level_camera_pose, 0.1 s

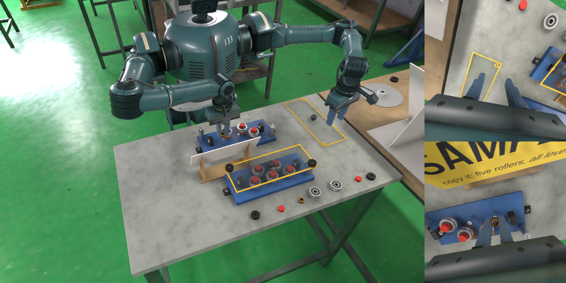R 15 714 732, 0 100 0, -94 0 -34, 17. L 413 665 738, 1 100 1, -86 1 -51, 45. Base. Camera 1656, -2 72 69, 100 3 0
R504679433500600500406500466017 L603666435501600501414501449045 B500500500

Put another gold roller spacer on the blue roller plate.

R504679433500600500406500466009
